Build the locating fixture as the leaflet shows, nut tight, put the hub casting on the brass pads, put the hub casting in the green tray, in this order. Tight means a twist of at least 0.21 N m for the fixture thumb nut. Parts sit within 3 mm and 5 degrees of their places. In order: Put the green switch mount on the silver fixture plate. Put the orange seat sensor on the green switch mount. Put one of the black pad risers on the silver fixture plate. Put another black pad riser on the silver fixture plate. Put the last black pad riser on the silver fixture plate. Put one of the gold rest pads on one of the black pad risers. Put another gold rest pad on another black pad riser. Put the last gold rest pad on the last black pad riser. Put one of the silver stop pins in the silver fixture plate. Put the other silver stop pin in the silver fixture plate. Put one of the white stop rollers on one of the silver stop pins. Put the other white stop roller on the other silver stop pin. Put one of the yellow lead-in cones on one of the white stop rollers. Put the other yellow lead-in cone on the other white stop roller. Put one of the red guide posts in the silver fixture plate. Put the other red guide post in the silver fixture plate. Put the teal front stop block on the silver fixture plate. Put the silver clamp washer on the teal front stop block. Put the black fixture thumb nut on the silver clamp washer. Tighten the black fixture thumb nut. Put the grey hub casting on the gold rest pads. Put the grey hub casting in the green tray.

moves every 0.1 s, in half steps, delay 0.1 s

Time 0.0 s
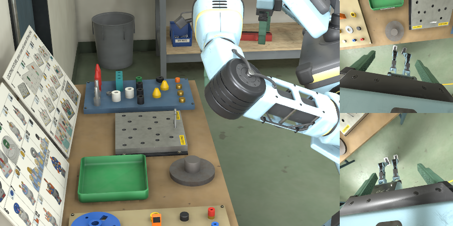C527 R575650659500600501526499597110e595631723 L532647579500600500526500597110e537622508

hold
B502498503
B507493510
B514486520
B522480530
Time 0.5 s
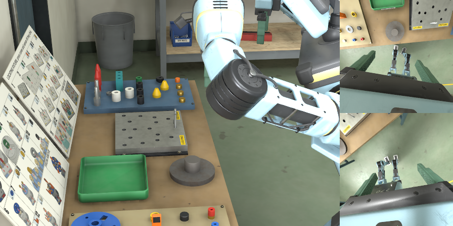C527 R573650660500600501524499597110e593631724 L531647579500600500524500597110e537622508

B528475538
B532471544
B534468548
B535468549
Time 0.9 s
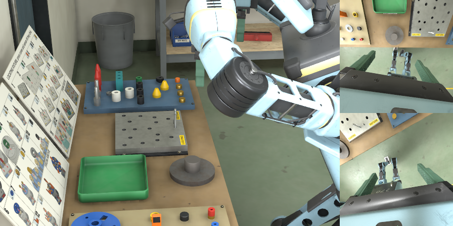C527 R556650666500600501512499599110e570631731 L523647580500600500512500599110e538622510

B535469548
B533471545
B528474540
B523479532
